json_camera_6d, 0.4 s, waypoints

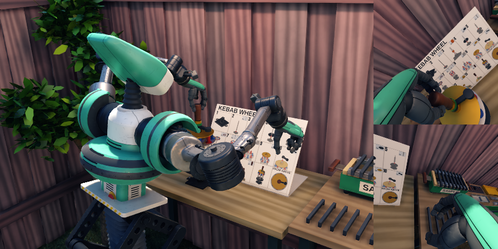R 333 85 1376, -3 87 50, 92 -17 34, 34, tips 15 22 124, 24 71 126, 6 71 126, -10 40 66, -22 39 59. L 45 -70 1678, 4 93 36, -76 26 -60, 24, tips 16 -27 124, 23 -65 125, 5 -66 125, -10 -40 59, -21 -40 54. Base. Camera 888, -5 -93 -36
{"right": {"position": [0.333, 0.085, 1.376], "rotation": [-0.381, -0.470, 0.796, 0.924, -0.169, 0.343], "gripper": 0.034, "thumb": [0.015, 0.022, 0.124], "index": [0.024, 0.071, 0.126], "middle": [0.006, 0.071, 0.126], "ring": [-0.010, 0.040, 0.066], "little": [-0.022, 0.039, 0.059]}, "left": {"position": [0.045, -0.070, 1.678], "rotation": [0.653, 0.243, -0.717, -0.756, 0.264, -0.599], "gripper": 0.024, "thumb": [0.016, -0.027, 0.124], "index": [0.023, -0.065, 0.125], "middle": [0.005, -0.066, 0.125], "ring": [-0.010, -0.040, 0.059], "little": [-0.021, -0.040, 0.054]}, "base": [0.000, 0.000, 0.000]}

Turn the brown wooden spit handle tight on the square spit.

{"right": {"position": [0.333, 0.085, 1.375], "rotation": [-0.381, -0.469, 0.797, 0.924, -0.169, 0.342], "gripper": 0.034, "thumb": [0.015, 0.023, 0.124], "index": [0.024, 0.071, 0.126], "middle": [0.006, 0.071, 0.125], "ring": [-0.010, 0.040, 0.065], "little": [-0.021, 0.040, 0.059]}, "left": {"position": [0.044, -0.070, 1.679], "rotation": [-0.178, 0.361, -0.915, -0.983, -0.021, 0.183], "gripper": 0.009, "thumb": [0.019, -0.064, 0.108], "index": [0.021, -0.046, 0.118], "middle": [0.005, -0.047, 0.117], "ring": [-0.010, -0.042, 0.056], "little": [-0.021, -0.041, 0.051]}, "base": [0.000, 0.000, 0.000]}
